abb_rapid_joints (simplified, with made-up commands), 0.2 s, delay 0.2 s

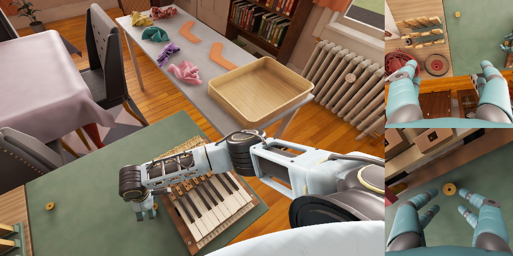R joints 48 9 -91 81 49 -77 -87, 359 33 33, 0 0 -100, -96 26 0, 37, tips 19 -27 131, 19 26 131, -19 26 131, -19 -27 131. L joints 115 98 -100 124 -85 104 -64, 339 408 371, 0 0 -100, 0 -100 0, 112, tips 19 66 131, 19 -66 131, -19 -66 131, -19 66 131. Torso joints 835. Base. Camera 121 -29 728, 56 -25 -79, -41 -91 0
T_ROB_R: MoveAbsJ [47.7,8.5,-91.2,81.0,48.9,-77.5,-87.1], v10, fine, tool0;
T_ROB_R: g_MoveTo 37.0;
T_ROB_R: Set_thumb [18.7,-26.8,131.2];
T_ROB_R: Set_index [18.6,26.4,130.9];
T_ROB_R: Set_middle [-18.6,26.4,131.1];
T_ROB_R: Set_ring [-18.6,-26.6,131.3];
T_ROB_L: MoveAbsJ [114.8,98.4,-99.6,123.8,-84.6,104.5,-63.7], v10, fine, tool0;
T_ROB_L: g_MoveTo 111.7;
T_ROB_L: Set_thumb [18.6,66.1,131.0];
T_ROB_L: Set_index [18.6,-66.1,131.0];
T_ROB_L: Set_middle [-18.6,-66.1,131.0];
T_ROB_L: Set_ring [-18.6,66.1,131.0];
Set_torso [835.5];
Set_base [0.0,0.0,0.0];

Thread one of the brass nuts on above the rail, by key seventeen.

T_ROB_R: MoveAbsJ [46.5,7.3,-91.9,77.5,48.1,-75.1,-88.2], v80, fine, tool0;
T_ROB_R: Set_thumb [18.7,-26.8,131.1];
T_ROB_R: Set_index [18.6,26.5,130.9];
T_ROB_R: Set_ring [-18.6,-26.7,131.2];
